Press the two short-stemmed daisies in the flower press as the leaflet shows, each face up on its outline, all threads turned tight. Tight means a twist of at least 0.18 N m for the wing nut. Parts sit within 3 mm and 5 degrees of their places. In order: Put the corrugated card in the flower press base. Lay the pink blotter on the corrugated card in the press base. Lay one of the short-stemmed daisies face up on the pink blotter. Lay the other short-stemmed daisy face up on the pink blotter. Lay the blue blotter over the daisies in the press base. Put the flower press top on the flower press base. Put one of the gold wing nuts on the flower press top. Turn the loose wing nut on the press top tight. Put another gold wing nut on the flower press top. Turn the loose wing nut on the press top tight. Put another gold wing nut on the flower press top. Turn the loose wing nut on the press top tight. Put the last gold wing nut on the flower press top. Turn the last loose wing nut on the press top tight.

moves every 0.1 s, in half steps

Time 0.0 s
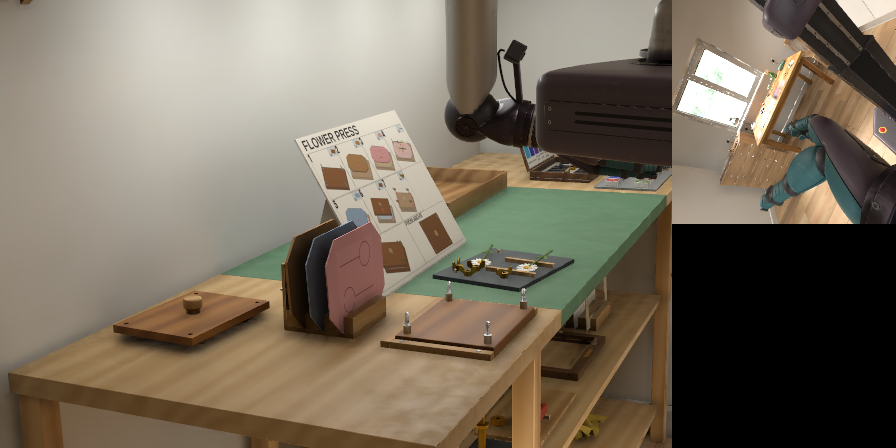C512 R605547608594499534532530410096t515488623i521606624m504606625r487607622l472604602e544460586

R502500499
R502502499
R502512499e500514500
R501524497e500526500
R503540497e500542500
R501552497e498554501
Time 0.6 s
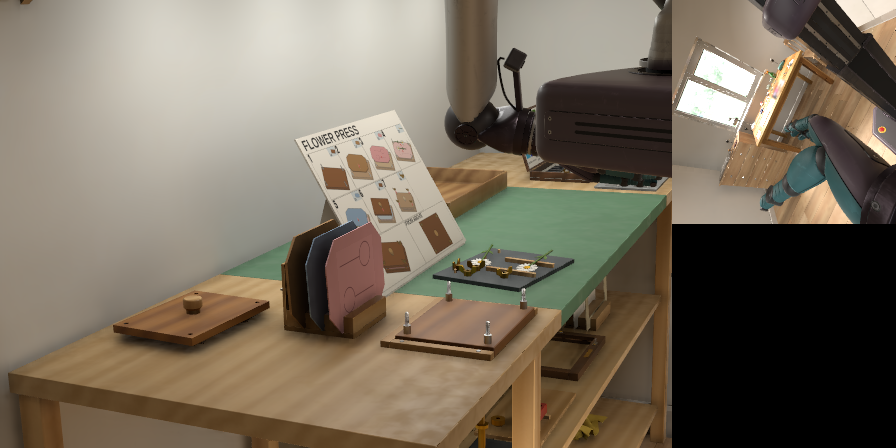C512 R605550608594499533532530410096t515488623i521606624m504606625r487607622l472604602e544464586

R502566499e497566505
R502562499e499562503
R502560499e501560502
R502554499e500556500
R502554499e500556500
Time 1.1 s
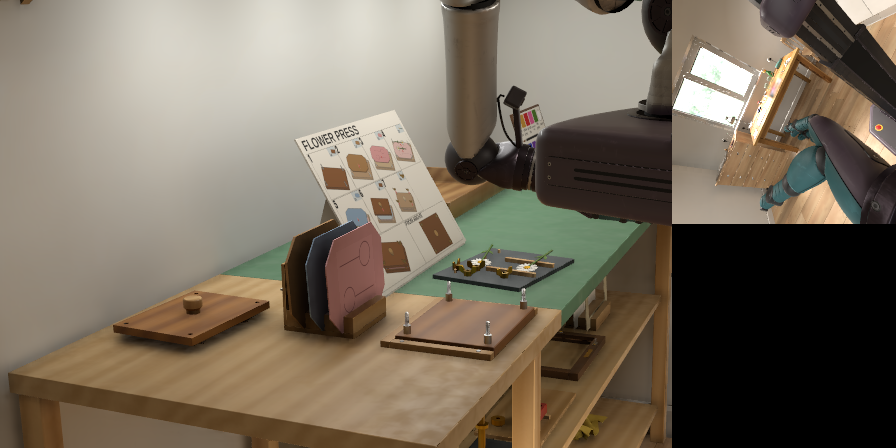C512 R605563608594499533532530410096t515488623i521606624m504606625r487607622l472604602e544477586

R502554499e500556500
R502556499e500556500
R501554497e500556500
R503554497e500554500
R503552497e500552500
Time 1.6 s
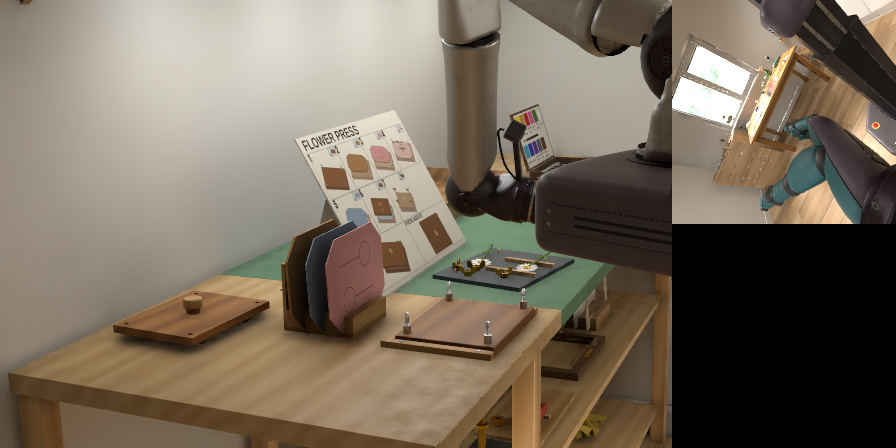C512 R605574608594499533532530410096t515488623i521606624m504606625r487607622l472604602e544488586

R502552499e500554500
R502552499e500554500
R502552499e500554500
R502550499e500552500
R502544499e501546497
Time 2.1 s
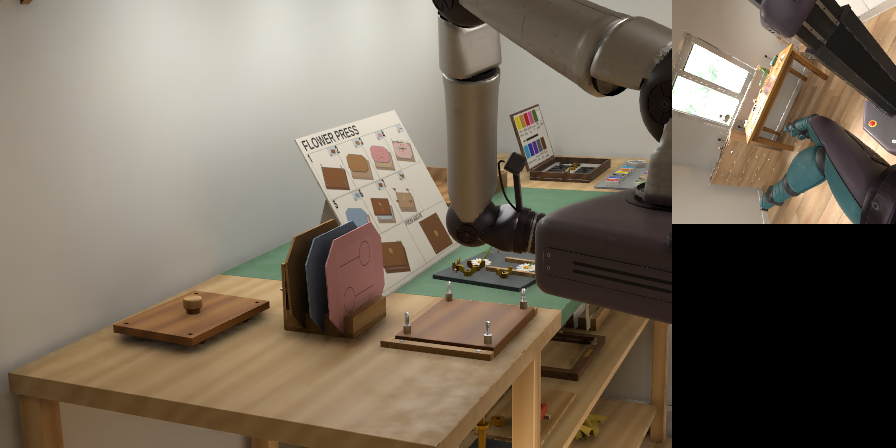C512 R605585608594499533532530410096t515488623i521606624m504606625r487607622l472604602e544499586

R502532499e501536496
hold
hold
R501502497
hold
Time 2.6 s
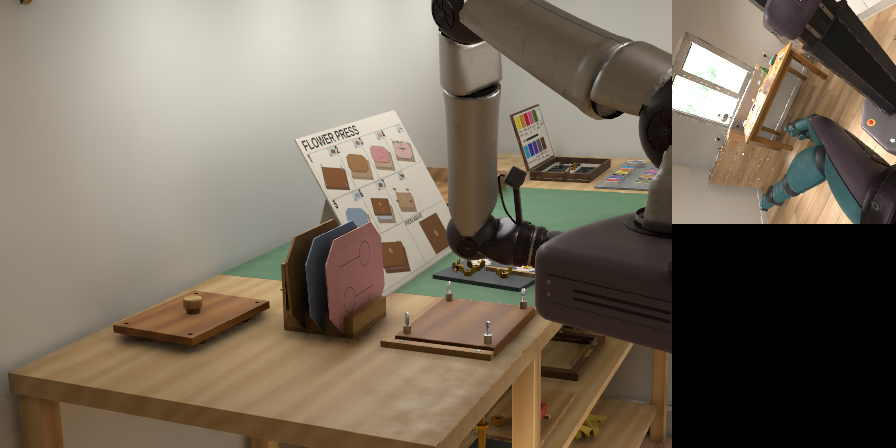C512 R605589608594499533532530410096t515488623i521606624m504606625r487607622l472604602e544503585

hold
hold
R502500499i501500500r500492501l500499501
Ri502500500m501500500r500462496l502480507
Rm502500500r502437471l505448498
Rm502500500r502447450l507438471
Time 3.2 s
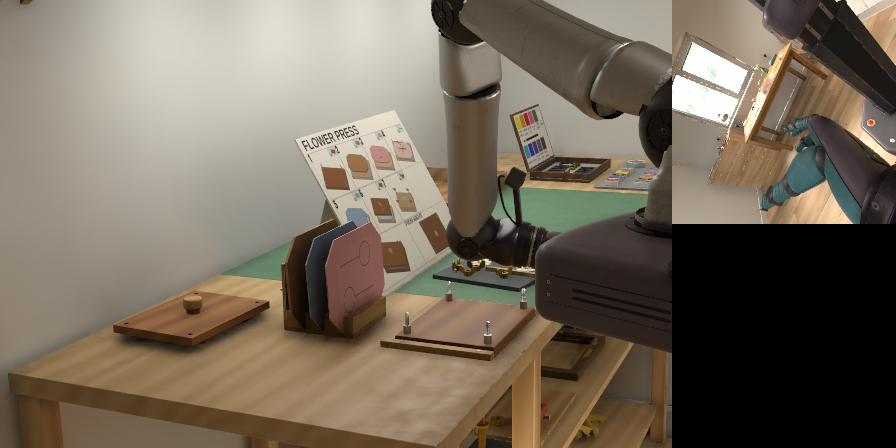C512 R605589608594499534532530410096t515488623i523605624m505606625r487565615l474579609e544503585

Ri501500500r502475452l505460452
Rr501496474l502487464
Rl500500483
Rr500500498
R499488498501502502500t500511501i500485501m500488500r500500498l500501497
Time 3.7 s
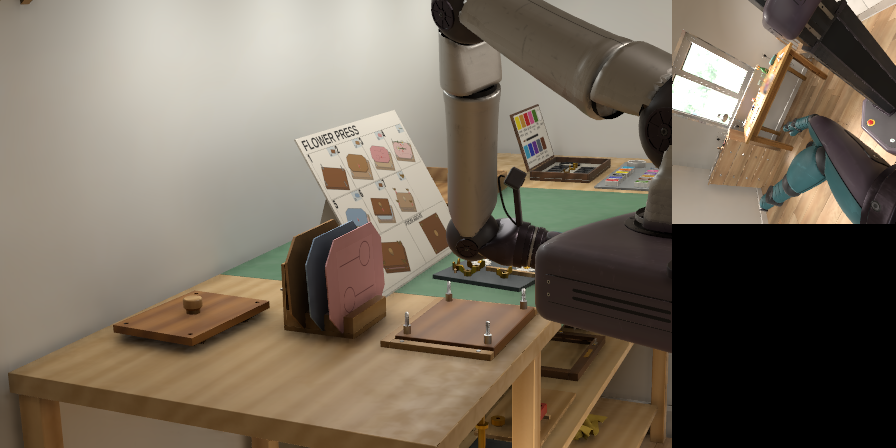C512 R605589608594499533532530410096t515488623i524605624m506606625r490540567l478538561e544503585

R496470495503504503500t500512501
R483462485510512512500t500514501i500488500m500488500
R461474470520524523500t500512500i500489500m500488500
R437492461529536533500t500512500i500488500m500488500
R418506459534544540500t500512500i500488500m500488500
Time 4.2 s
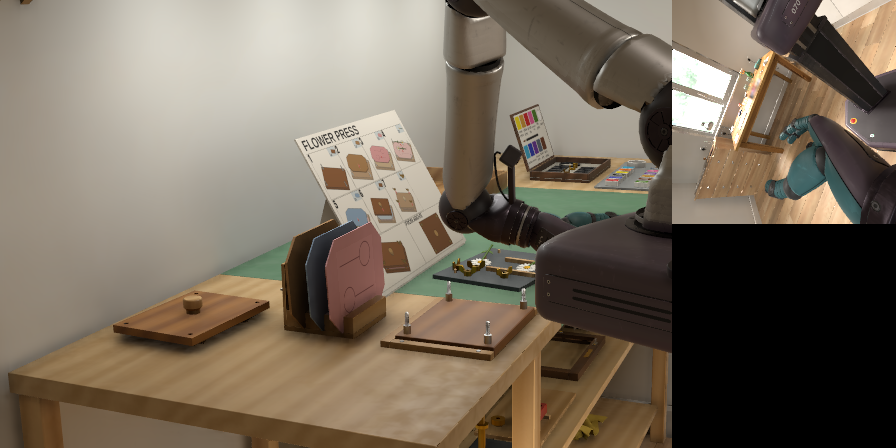C512 R599585604597507523518541411061t515508624i524583626m506586625r490540566l478539560e547494582

R404512463537548543500t500511500i500488500m500488500
R394514471537550545500t500510500i500488500m500488500
R383512482537550545500t500509500i500487500m500488500
R376508491537550545500t500510500i500494500m500488500
R367504504537550545500t500510500i500494500m500495500
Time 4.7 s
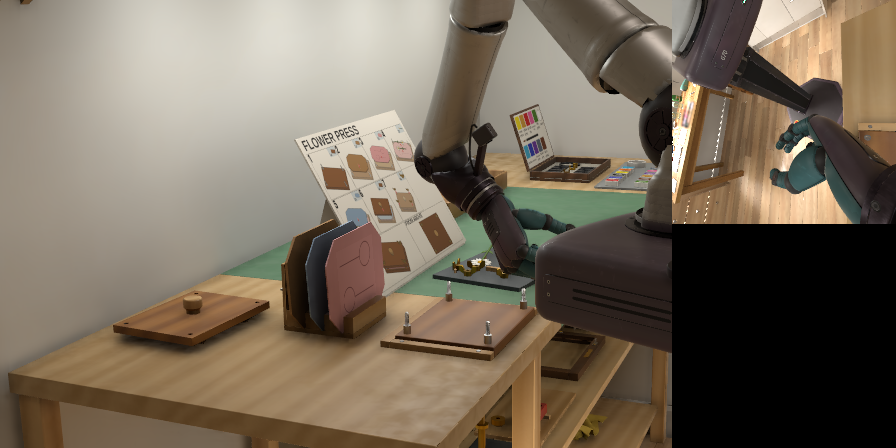C512 R577589598594534495474562426028t515523625i524565626m506567626r490540566l478539560e553483578

R362498514537552545500t500509500m500494500
R357492526537550545500t501508498i499493498m500494498l501500499
R356486537537550545500t500503500i500499500m500497500l501500500
R358478547537548545500t501510497i499495498m500496498r500501499l501500499
R360472555537546543500t499499501i501502501m500501501r500501500l500500501
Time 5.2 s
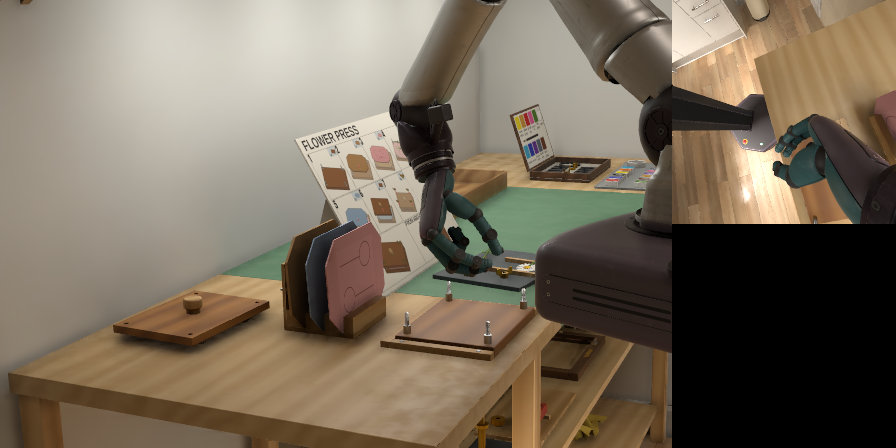C512 R547588602573564479433563460010t516535624i523559625m506560625r490540566l479539559e558476575

R362464562534546542500
R367458569534544540500r500500501e503486484
R372452574534544540500i500501500
R378448578533542538500
R382452584534542540500l500500499
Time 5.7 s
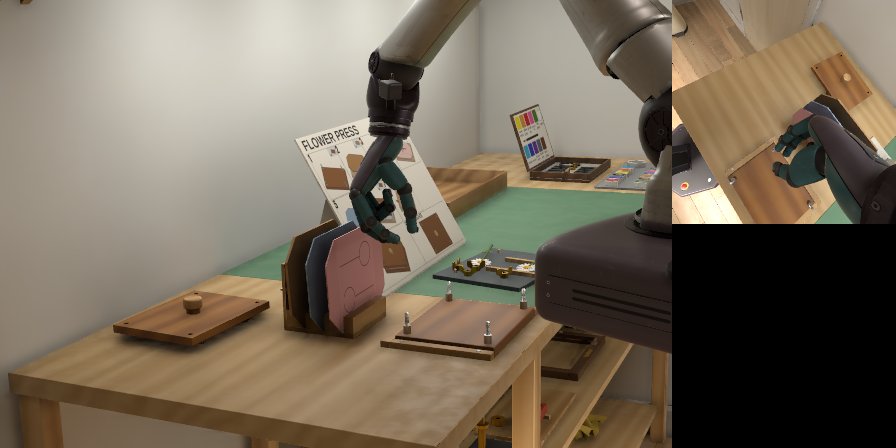C512 R518581616545586478411546498013t515533625i524561625m506561626r490540566l479539560e559473572

R384462591534542540500
R390478596534542540500
R397492598533540538500
R411500589530536535500
R429506575524530528500
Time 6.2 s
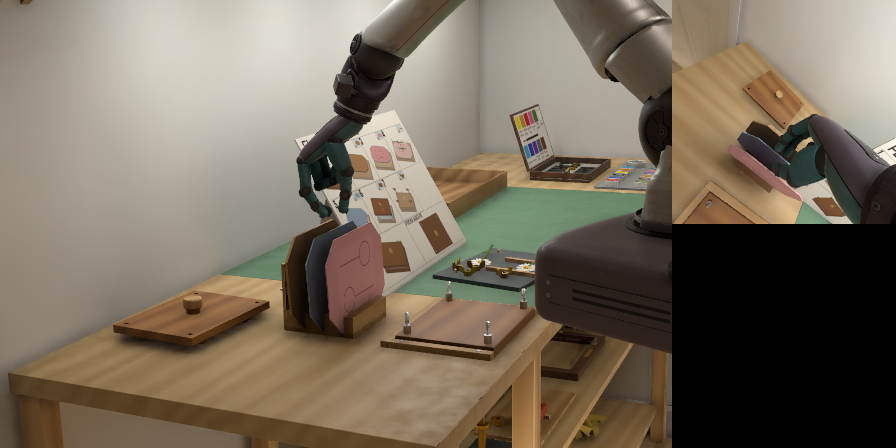C512 R494577636516598490407518531014t515532625i524561625m506561626r490540566l478539559e557475574

R450506556517522522500
R470506537512514513500
R485504519507508508500
R494502508
hold
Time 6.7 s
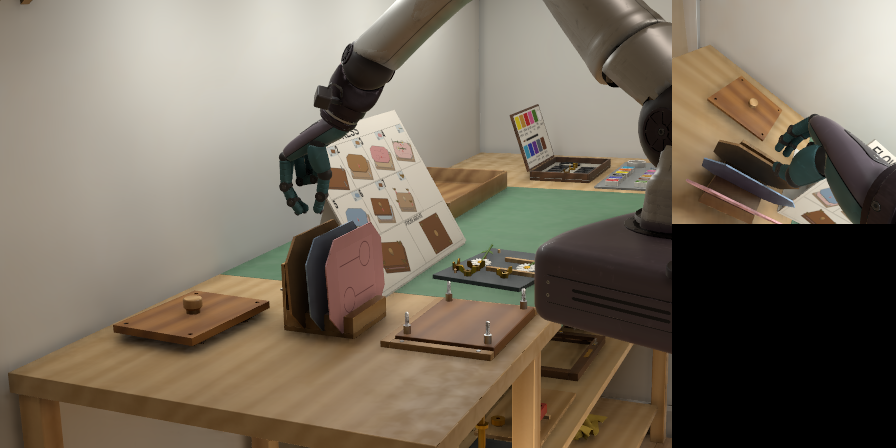C512 R487578644505600497410506542014t515532625i524561625m506561626r490540566l478539559e556479576

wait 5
R504498499
hold
hold
R507514496
R510532493502502499500
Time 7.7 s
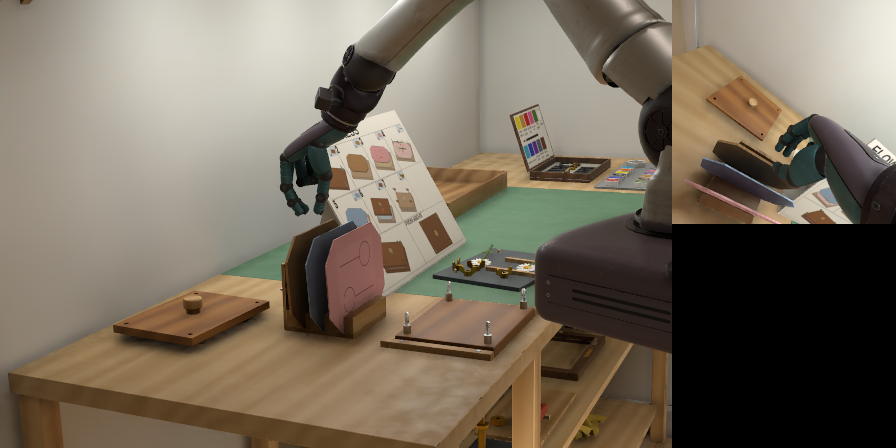C512 R487579644505600497410506542014t515532625i524561625m506561626r490540566l478539559e556479576

R514548491
R514548491
R511534494
hold
hold
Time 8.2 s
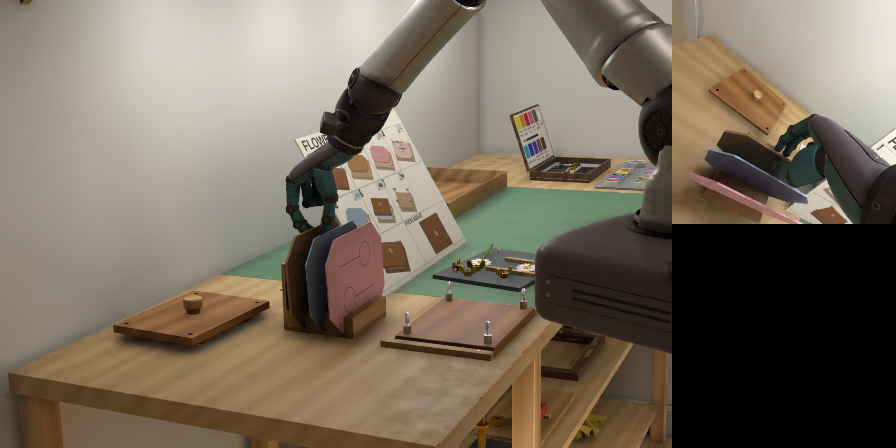C512 R489586643505600498410506543014t515532625i524561625m506561626r490540566l478539559e556481579

Rt500506500i500495500m500495500
hold
Rt500506500i500495500m500494500
Rt500506500i500495500m500494500
Rt500505500i500495500m500494500
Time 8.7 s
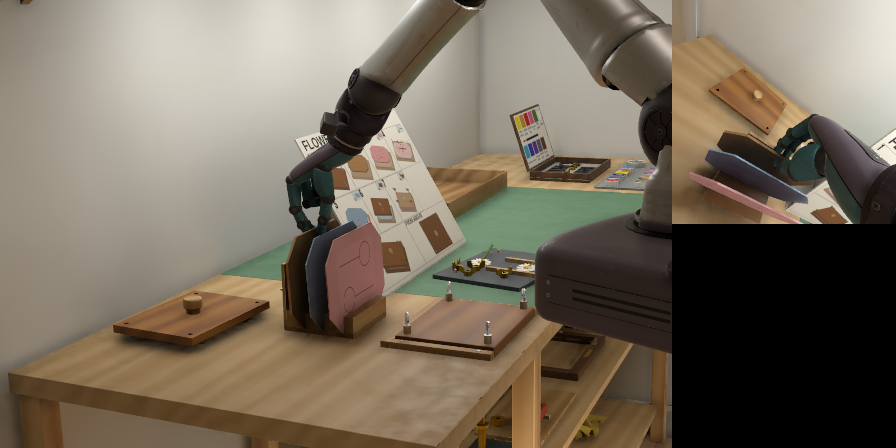C512 R489586643505600498410506543001t515538625i524555626m506555626r490540566l478539559e556481579

Rt500503499i500498500m500498499
Rt501508497i499498499m500497498r500500499
Rt501513495i498497498m500496497r500500497l501500497
Rt502514495i498495498m500494497
Ri499495498r500500497
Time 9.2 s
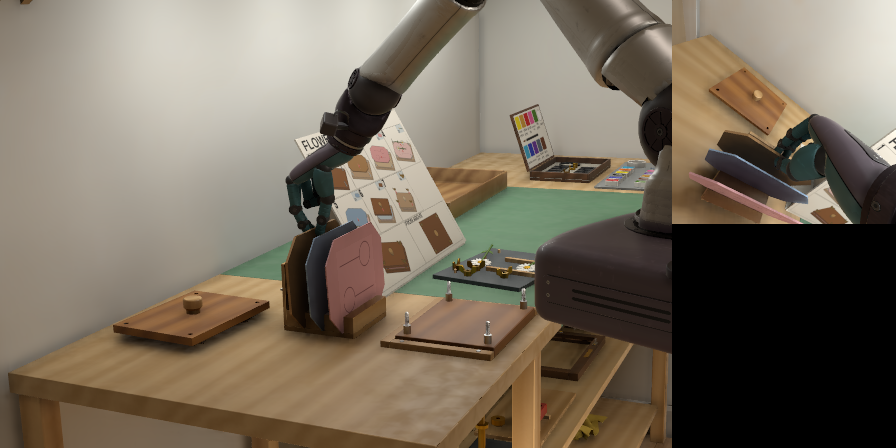C512 R489587643505600498410506543000t515540625i523555626m507555626r490540564l479539557e556481579

Rt501512496r500500497l501501498
R502490499l501501498
R502474499r500500497l500500498e496490489
R500446500r500500497l500500498e497480478
R498416501e500468466
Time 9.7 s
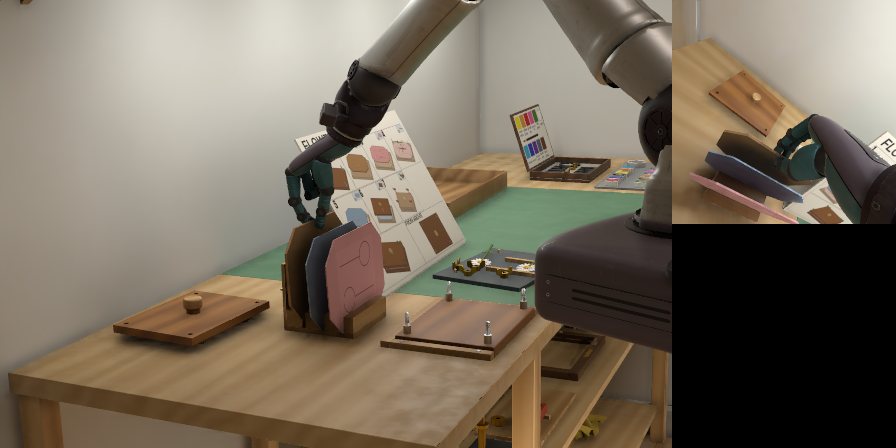C512 R489582643505600498410506543000t515540625i524555626m507555626r490540559l479540554e556479577

R496388501r500501497l500501498e504462459
R496368501e507458456
R496358501498502501500e509460455
R498354501496504501500m499493496r500501499l500501499e510462457
R509372495493514504500
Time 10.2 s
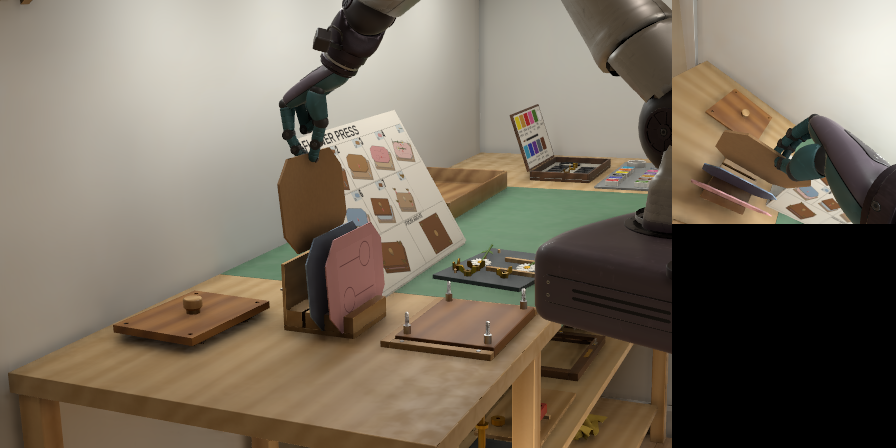C512 R488555643505600497411506544000t515540625i524555626m507554626r490541557l478541552e558471568

R524402488485528507500
R538436480476544512500m499494497r499501499
R547464477469556514500
R555480474467562515500
R557490474465566515500
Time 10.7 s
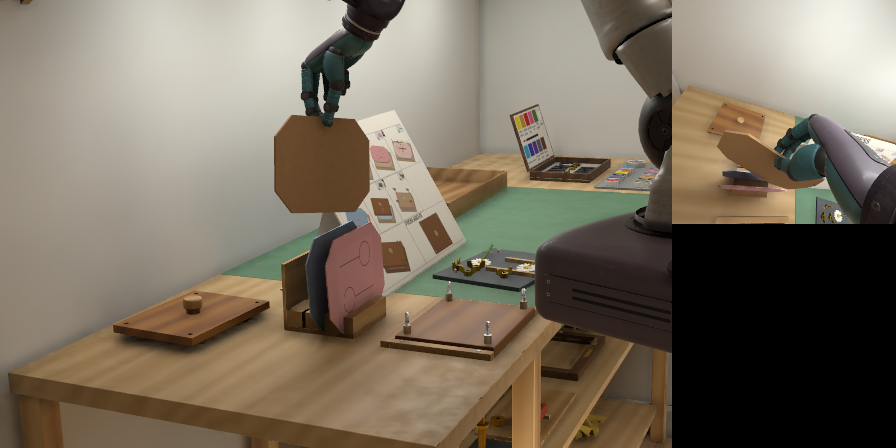C512 R495544638492598480430509571000t515540625i524555626m506554625r490542556l478542551e563463560

R559494473465566515500
R559496475466566517500
R560500477466566517500
R560508477465566515500
R560516479465566515500
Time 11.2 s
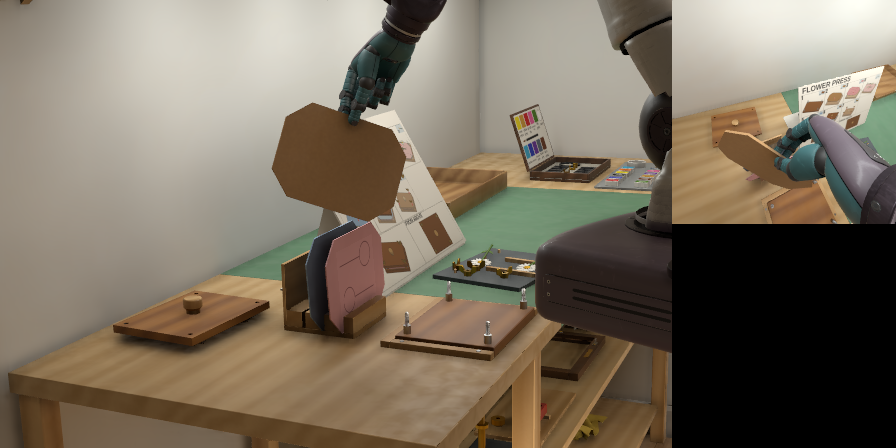C512 R506543633467588466468524592000t515540625i524555626m506554625r490542556l478542551e568458553

R560522479465566515500
R563528480465566515500
R565532479465566515500
R565534481465566515500
R565534481466566517500
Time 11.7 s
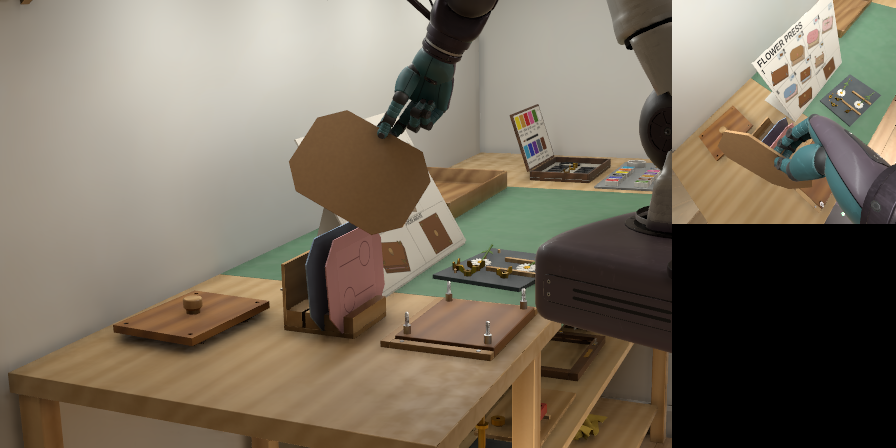C512 R517549629441574467508546589000t515540625i524555626m506554625r490542556l478542551e571455548

R567536481466566517500
R567536481465566515500
R570538482465566515500
R570538482465566515500
R571540480465566515500
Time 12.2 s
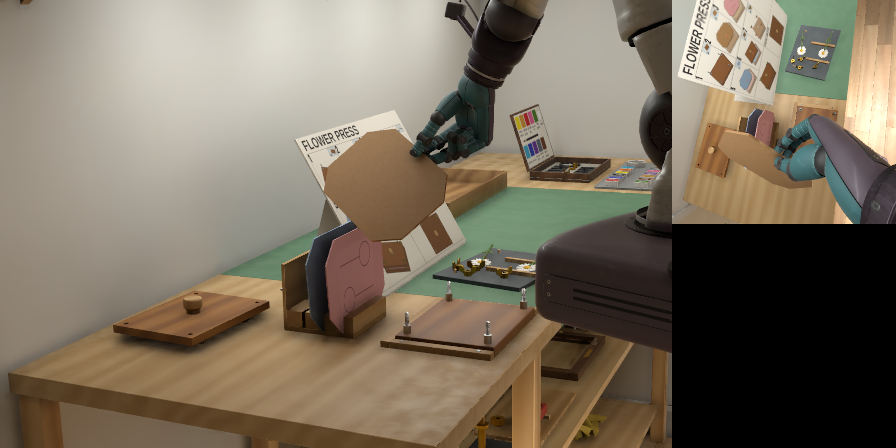C512 R530557626421559484538568563000t515540625i524555626m506554625r490542556l478542551e574454546

R573540479465566515500
R573548479465564515500e497504505
R573562479467566515500
R573582479465566515500
R575600478467566515500
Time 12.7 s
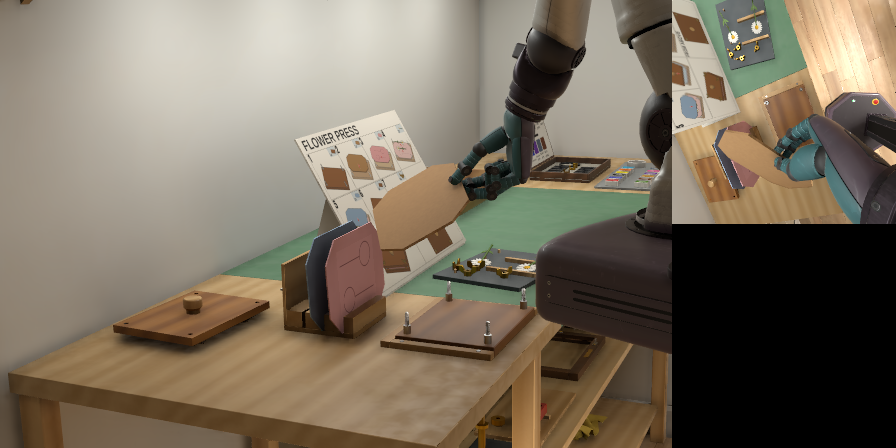C512 R545569623413549511550584522000t515540625i524555626m506554625r490542556l478542551e573455548

R572616477467562515500
R571624478469560514500
R562616478473552513500
R551596482478542511500
R536570487485530507500
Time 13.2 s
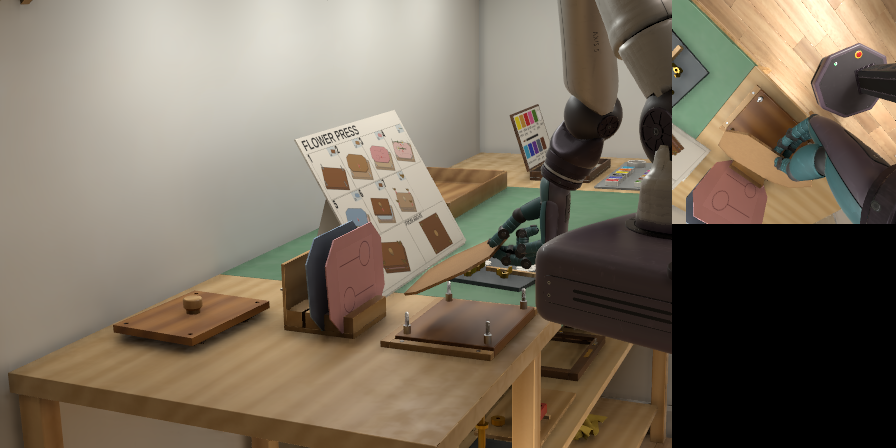C512 R557592620417545534543589486000t515540625i524555626m506554625r490542556l478542551e572463566

R522544491491518505500
R513522494494510502500
R507510496
hold
hold
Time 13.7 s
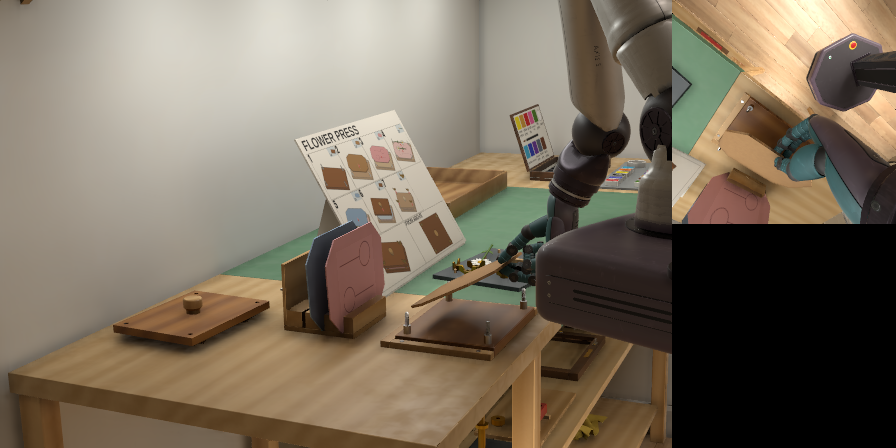C512 R559596620419545537541589480000t515540625i524555626m506554625r490542556l478542551e572467571

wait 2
R498506501e490508507
R495516504502500499500
R491528505
R491536505504498499500
R497538503
